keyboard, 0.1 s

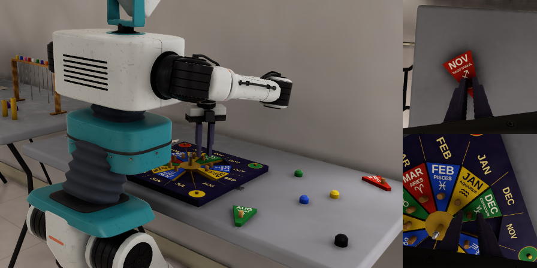R 28 523 1499, 0 100 1, 95 0 32, 26. L -253 532 1955, 9 98 20, 90 1 -44, 11. Base. Camera 573, 1 29 96, 100 -4 0

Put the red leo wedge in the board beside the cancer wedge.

R> d14 r8 s3 i1 e2 L> d12 r11 s18 e2 x11
